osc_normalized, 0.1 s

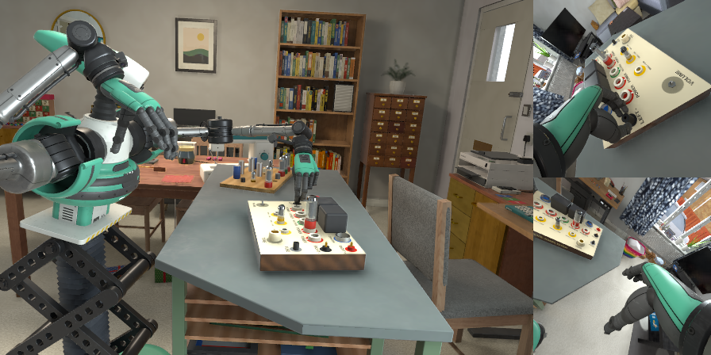R 342 -327 289, 1 0 -100, 100 0 1, 96, tips 15 -12 123, 21 106 124, 4 106 125, -13 107 122, -28 104 102. L 622 183 76, -1 0 -100, -25 97 0, 19, tips 16 -29 124, 23 -63 125, 6 -62 124, -10 -42 56, -22 -42 51. Base. Camera 684 -1038 433, -13 96 -24, 99 15 5

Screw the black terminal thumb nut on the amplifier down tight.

[0.000, 0.000, 0.000, 0.000, 0.000, 0.000, -1.00, 0.000, 0.000, 0.000, 0.000, 0.000, 0.000, 0.000, 0.000, 0.000, 0.000, 0.000, 0.000, 0.000, 0.000, 0.000, 0.003, 0.003, 0.001, 0.005, 0.002, 0.295, 0.61, 0.000, 0.000, 0.000, 0.000, 0.000, 0.000, 0.000, 0.000, 0.000, 0.000, 0.000, 0.000, 0.000, 0.000, 0.000, 0.000, 0.000, 0.000]
